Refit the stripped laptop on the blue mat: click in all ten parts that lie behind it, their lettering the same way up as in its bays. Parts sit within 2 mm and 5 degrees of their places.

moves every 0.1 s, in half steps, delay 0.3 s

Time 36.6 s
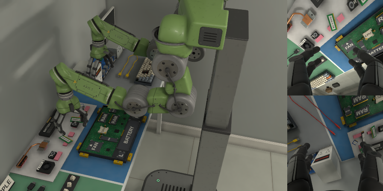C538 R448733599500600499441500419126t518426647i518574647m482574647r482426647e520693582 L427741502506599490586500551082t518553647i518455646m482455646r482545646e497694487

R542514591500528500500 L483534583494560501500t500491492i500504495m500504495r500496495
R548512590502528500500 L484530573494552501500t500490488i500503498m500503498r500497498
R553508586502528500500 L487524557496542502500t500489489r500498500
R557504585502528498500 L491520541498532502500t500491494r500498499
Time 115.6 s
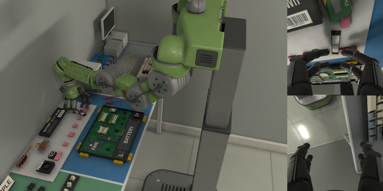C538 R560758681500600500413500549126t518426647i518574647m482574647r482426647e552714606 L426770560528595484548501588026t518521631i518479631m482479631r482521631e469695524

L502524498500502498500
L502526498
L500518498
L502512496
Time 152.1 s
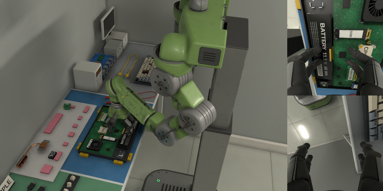C538 R561758680500600500413500549126t518426647i518574647m482574647r482426647e552713606 L477769526505600499404505526067t518540647i518457644m482457644r482540647e529723477

L502506498i500502501m500501501
Li500503500m500502500
L502506498i500503500
L502504498i500503500
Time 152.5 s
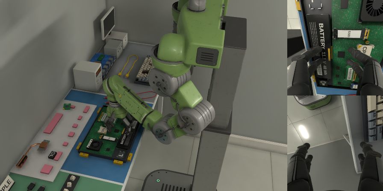C538 R560758681500600500413500549126t518426647i518574647m482574647r482426647e552713606 L476769526507600498404508526067t518541647i518458648m482459647r482541647e528722478

L500502498m500501500
L500500498
L502500496i500503500
L515498494502500504500
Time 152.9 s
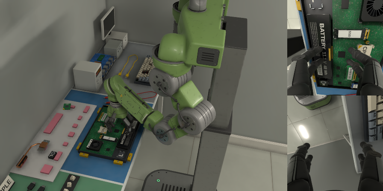C538 R560758681500600500413500549126t518426647i518574647m482574647r482426647e552713606 L476769526506600498404507526066t518541647i518459647m482460647r482541647e529722477

L527494491503498506500i500502499m500500499
L533492490503498506500
L535494490501498506500i500498500m500499500
L531500491501500506500
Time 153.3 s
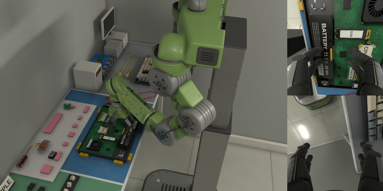C538 R560758681500600500413500549126t518426647i518574647m482574647r482426647e552713606 L478768525504600499403504526064t518541647i518461647m482460647r482541647e530722476

R500500498 L523504493502500504500i500498500m500499500
L513510495
L504514498
L500508500
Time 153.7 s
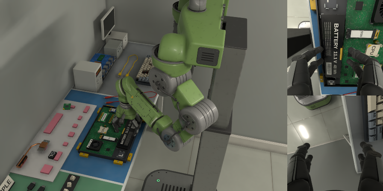C538 R560758681500600500413500549126t518426647i518574647m482574647r482426647e552713606 L485768524499600501403499525065t518541647i518460647m482459647r482541647e536722469

L500504498
hold
hold
L500500498500500498500t500497500i500503500m500503500r500497500
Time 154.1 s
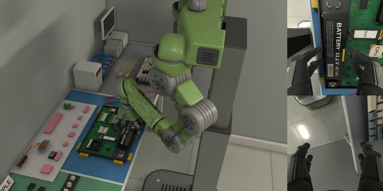C538 R560758681500600500413500549126t518426647i518574647m482574647r482426647e552713606 L486770524499600501403499525065t518541647i518460647m482459647r482541647e537723467

L500500500498500498500t500495500i500505500m500505500r500495500
Lm500505500
Lt500495500i500505500m500505500r500495500
Lt500495500i500501500m500501500r500495500
Lt500494500i500499500m500499500r500495500
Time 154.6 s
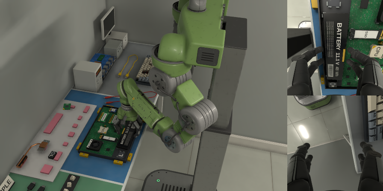C538 R560758681500600500413500549126t518426647i518574647m482574647r482426647e552713606 L486770524500600500403500525061t518539647i518461647m482461647r482539647e537723468

Lt500494500i500499500m500499500r500495500
Lt500501500r500494500
Lr500494500
Lr500494500
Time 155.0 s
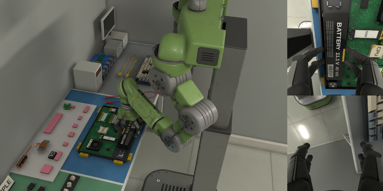C538 R560758681500600500413500549126t518426647i518574647m482574647r482426647e552713606 L486770524500600500403500525054t518533647i518462647m482462647r482534647e536722468

Lt500495499i500504500m500504500r500496499
Lt500489498i500511499m500511499r500489497
Lt500485497i500518497m500518497r500483495
Lt500488497i500519497m500519497r500482495
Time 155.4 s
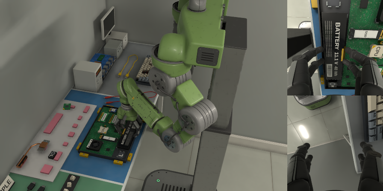C538 R560758681500600500413500549126t518426647i518574647m482574647r482426647e552713606 L486770524500600500403500525056t518533647i518461647m482461647r482529647e536722468

L500500498i500519496r500483495
L502500496
Lm500519496
L502500496
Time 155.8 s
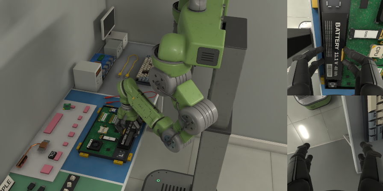C538 R560758681500600500413500549126t518426647i518574647m482574647r482426647e552713606 L486770524500600500403500525050t518528646i518462647m482462647r482528647e536722468

hold
hold
hold
hold
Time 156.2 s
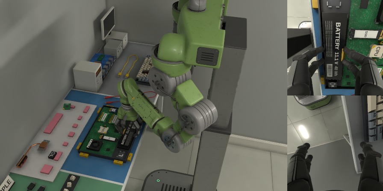C538 R560758681500600500413500549126t518426647i518574647m482574647r482426647e552713606 L486770524500600500403500525049t518528646i518463647m482462647r482528647e537722468

hold
Lt500495499i500509499m500509499r500491498
Lt500501500i500501500m500501500r500500501
Li500499500m500499500r500501500
Lt500501500i500498500m500498500r500501500
Lt500502500i500497500m500497500r500502499
Lt500502500i500496500m500496500r500502500
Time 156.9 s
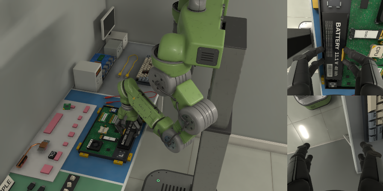C538 R560758681500600500413500549126t518426647i518574647m482574647r482426647e552713606 L486769523500600500403500525051t518530646i518462647m482462647r482530647e537722467

Lt500510500i500493500m500493500r500510500
Lt500512500i500496500m500496500r500510500
Lt500508500i500499500m500499500r500507500
Lt500502500i500503500m500502500
Li500504500m500504500
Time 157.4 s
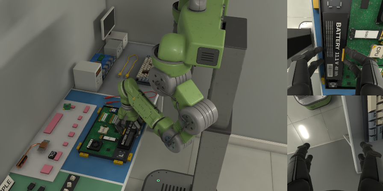C538 R560758681500600500413500549126t518426647i518574647m482574647r482426647e552713606 L486770523500600500403500525059t518533646i518459647m482458647r482533647e537722467

hold
L500496498t500499500
L500490498
L496488500
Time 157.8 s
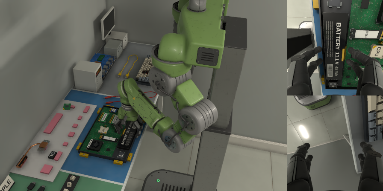C538 R560758681500600500413500549126t518426647i518574647m482574647r482426647e552713606 L486770523500600500403500525066t518541646i518458647m482458647r482540647e537722467

L492490501
L484494502
L475496505
L469498505
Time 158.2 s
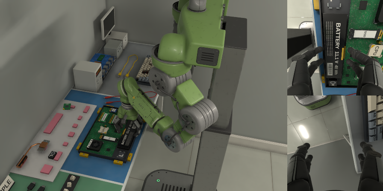C538 R560758681500600500413500549126t518426647i518574647m482574647r482426647e552713606 L486768523500600500403500525064t518540646i518460647m482460647r482540647e537722468

L469500507
L473502505500500498500
L480504502
L488510501
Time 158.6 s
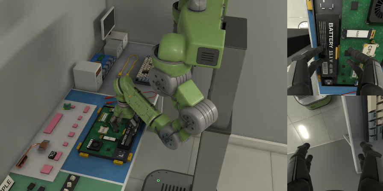C538 R560758681500600500413500549126t518426647i518574647m482574647r482426647e552713606 L481767525500600500403500525064t518540646i518460647m482460647r482540647e534722472

L496518500
L500528498
L502542496
L504544496
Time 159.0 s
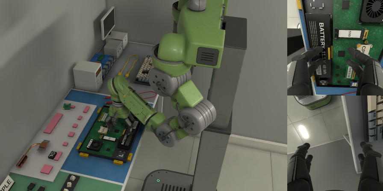C538 R560758681500600500413500549126t518426647i518574647m482574647r482426647e552713606 L476768526501600500403501525065t518540646i518459647m482459647r482540647e531723475

L504544496i500503502m500503502
L502532496
L504514496i500504503
L504500496i500504503m500503503
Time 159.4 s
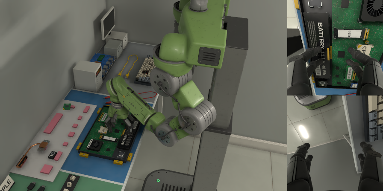C538 R561758680500600500413500549126t518426647i518574647m482574647r482426647e552713606 L476769526503600500403503526066t518540646i518458644m482458645r482540647e530723476

L502490498i500503503m500503503
L502488498m500502502
Li500501500m500501500
L500496498i500499499m500499499
